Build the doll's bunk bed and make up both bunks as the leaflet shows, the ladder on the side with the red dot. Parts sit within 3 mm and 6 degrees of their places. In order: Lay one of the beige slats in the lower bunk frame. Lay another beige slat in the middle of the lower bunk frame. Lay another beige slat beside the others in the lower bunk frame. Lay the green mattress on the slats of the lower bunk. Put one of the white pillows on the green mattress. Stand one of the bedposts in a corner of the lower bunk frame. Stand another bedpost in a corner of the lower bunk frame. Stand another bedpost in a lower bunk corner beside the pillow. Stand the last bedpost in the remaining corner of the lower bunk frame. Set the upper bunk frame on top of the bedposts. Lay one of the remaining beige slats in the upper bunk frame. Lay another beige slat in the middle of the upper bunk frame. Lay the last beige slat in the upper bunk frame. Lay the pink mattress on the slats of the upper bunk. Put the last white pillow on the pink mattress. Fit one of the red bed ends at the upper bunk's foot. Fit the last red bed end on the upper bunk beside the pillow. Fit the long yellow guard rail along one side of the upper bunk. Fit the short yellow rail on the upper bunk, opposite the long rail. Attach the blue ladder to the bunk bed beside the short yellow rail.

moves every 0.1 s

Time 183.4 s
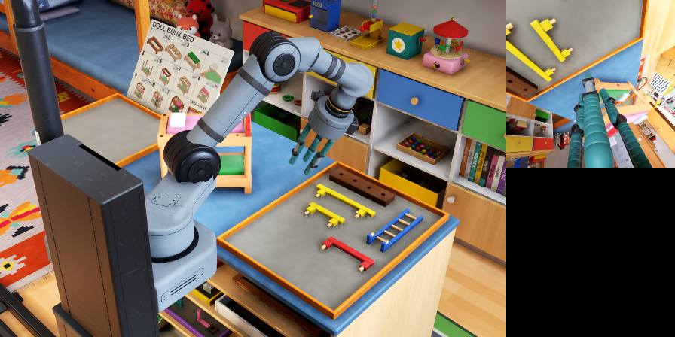C534 R534734606467593517459502409040e510641571

R515515479500473490500
R511512483502472494500
R509511485503472496500
R509511486503472497500
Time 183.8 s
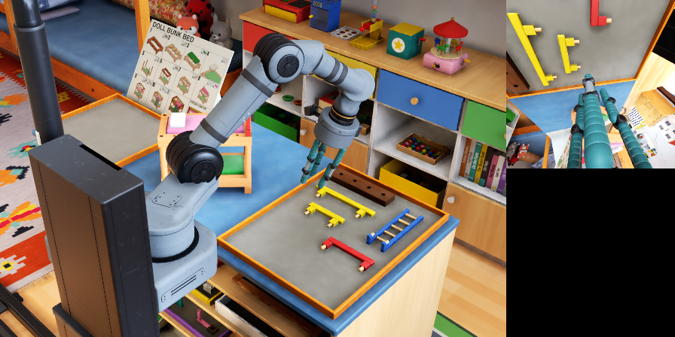C534 R539740598472596508500508400040e512642570

R510510486503472497500
R510510486503472497500
R509510486503472497500
R509509486504472497500
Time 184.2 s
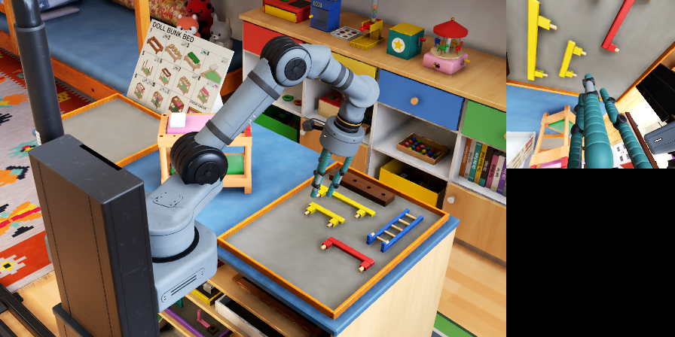C534 R543745592475597501542512410040e516643570

R510509486504472497500
R510510486503472497500
R510510487503472497500
R510510487503472497500
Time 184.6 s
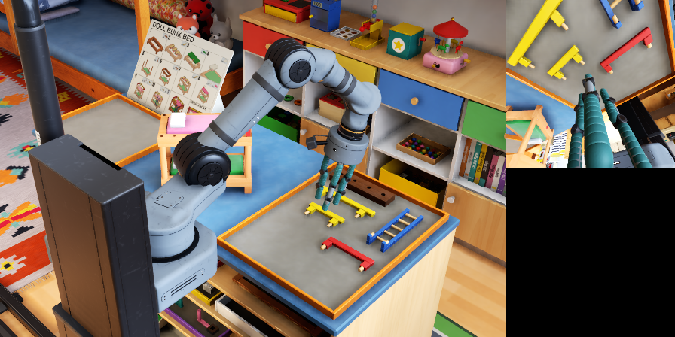C534 R548749586479598496576514437040e518644568

R509510486503472497500
R510509486504472497500
R510509487504472497500e501501496
R510509486503472497500
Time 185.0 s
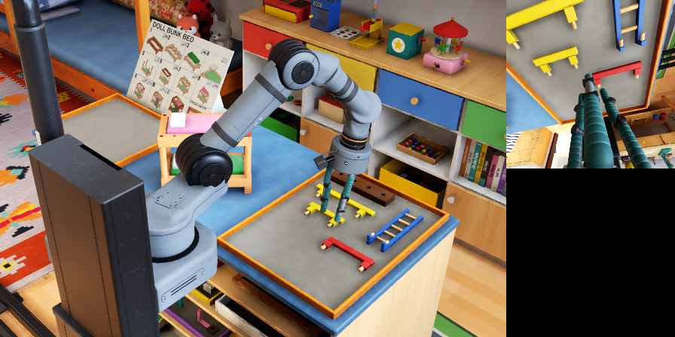C534 R552753581485599494595513470040e520644566

R509510487503472497500
R510510487503472497500
R511509486503472497500
R510509487503472497500
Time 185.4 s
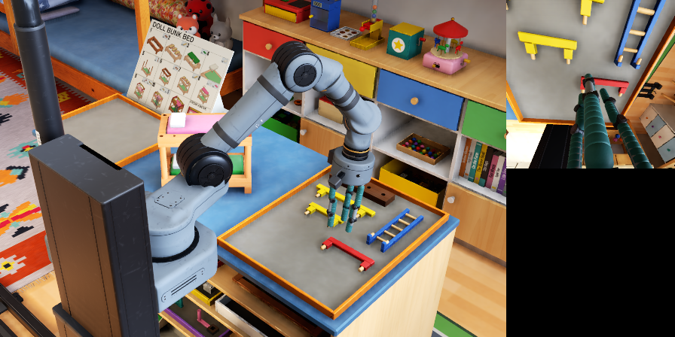C534 R557757574492600495598509519040e522643564

R510509487504472497500
R510509487504471497500
R510509486503472497500
R508508489503476497500
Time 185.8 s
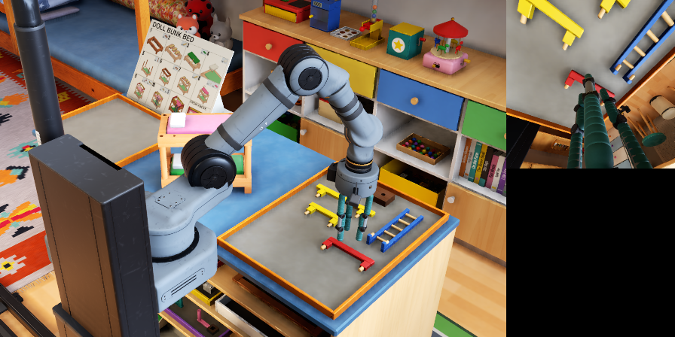C534 R561762568498600498581503558040e525643559

R507506492502482498500
R504503495501489499500
R501502498
hold
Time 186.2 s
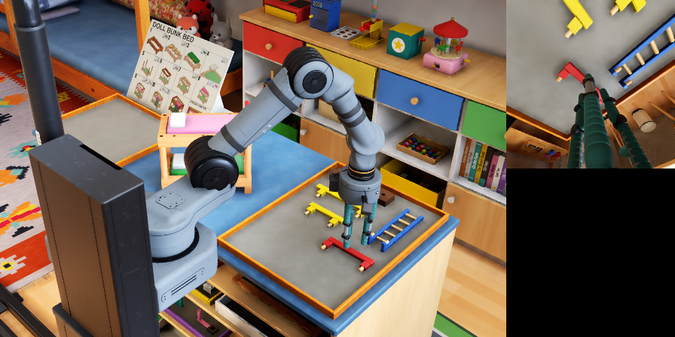C534 R563763566500600500569500573040e527644556

R500500500500500500500
hold
hold
R500511500
R500521499500500500495
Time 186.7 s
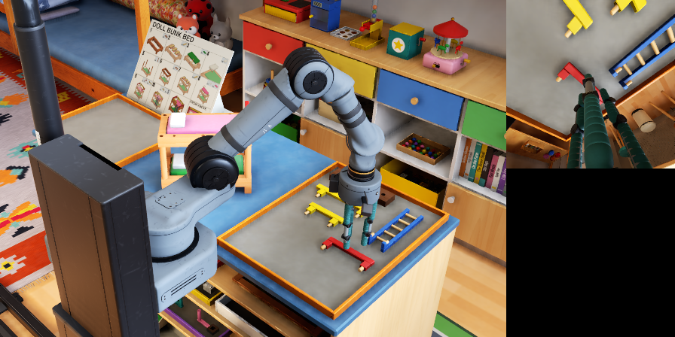C534 R563765566500600500569500573040e528645557

R501520500
R501512500
R500505500
hold
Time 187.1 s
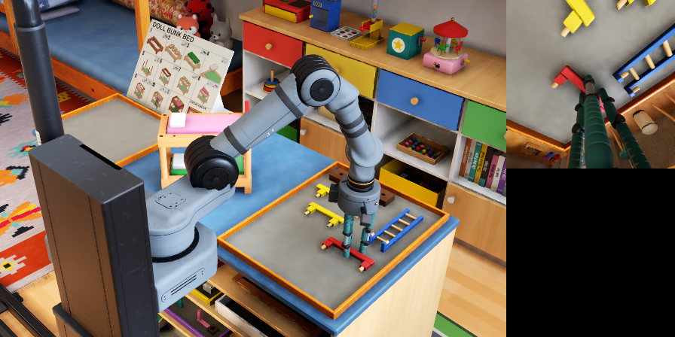C534 R563771566500600500569500573035e531648557

hold
R500501500500500500483
hold
R500500500
hold
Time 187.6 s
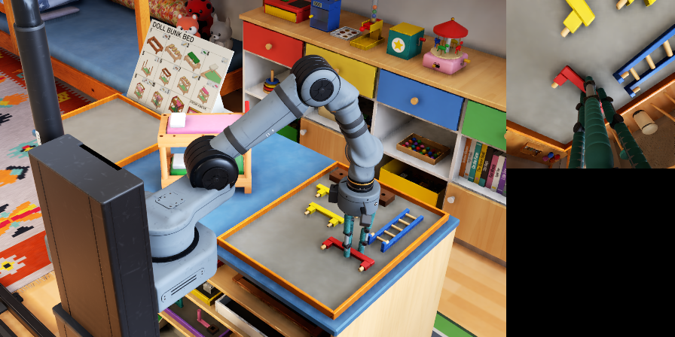C534 R563772566500600500569500573028e531649557

hold
hold
hold
hold
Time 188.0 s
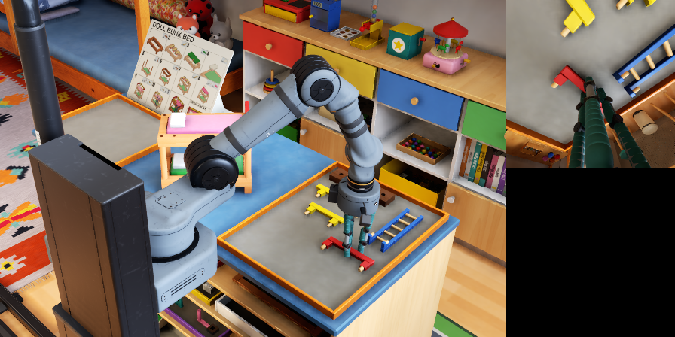C534 R563772566500600500569500573027e531649557

R498488501
R493476504500501499500
R479471512500502496500
R466472520499503494500
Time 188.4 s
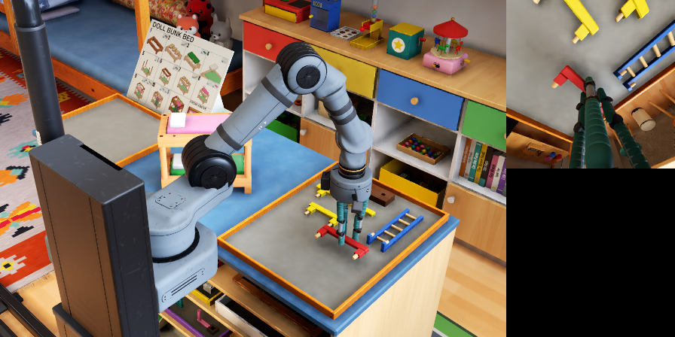C534 R557762569504600501570496571027e523641558

R460472524498504493500
R460472525498504493500
R460472524498504493500
R460472524498504493500
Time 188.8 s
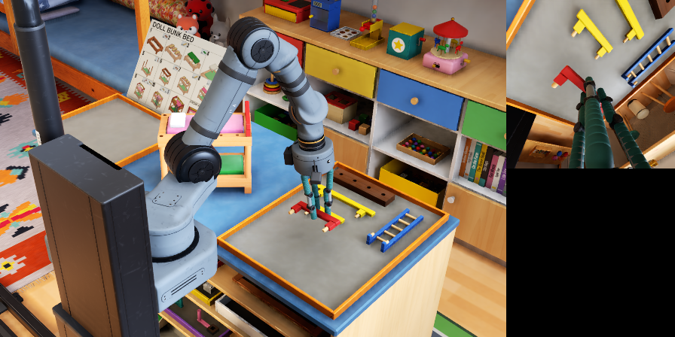C534 R539749580516599498573489567027e498630565

R460472524498504493500e438487510
R460471525498504493500
R460471525498504493500
R461472524498504493500
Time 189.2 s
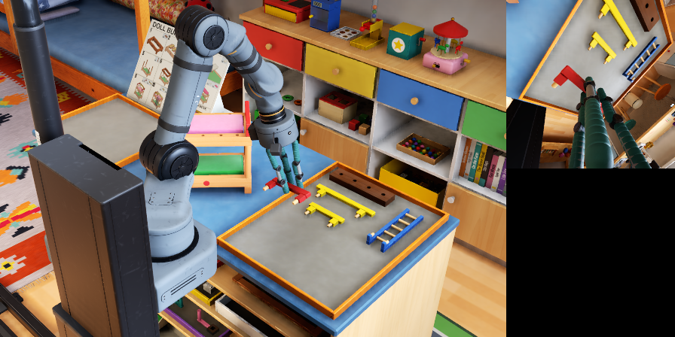C534 R522737591527596495576482563027e472625567

R461472524499504493500
R460471525499504493500
R460471525498504493500
R460472525499504492500
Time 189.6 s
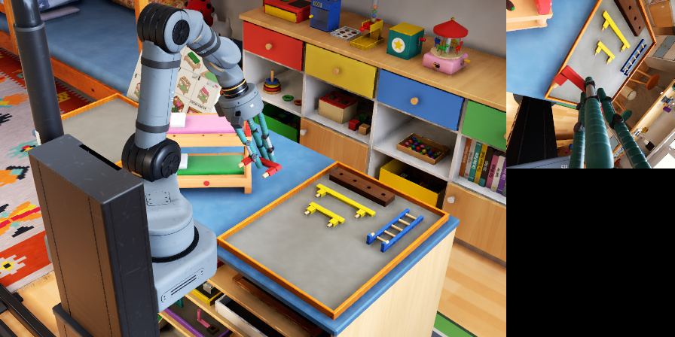C534 R504724601538592492577474559027e452623565

R461472525502504489500
R461472525505504486500
R459474526508504483500
R459477528510504480500
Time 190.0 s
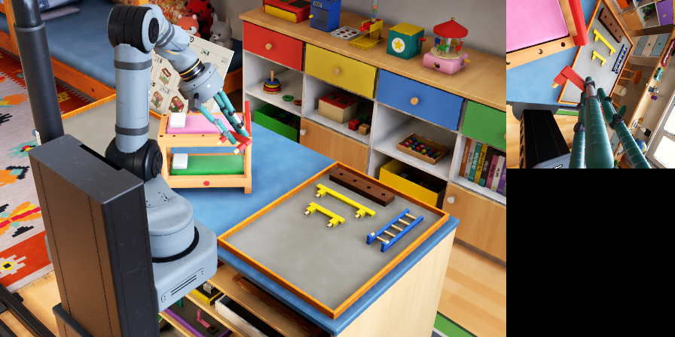C534 R487712612557582497572452550027e437622563

R458481529511504478500
R457483529512505478500
R456485530512505478500
R456487530512504477500
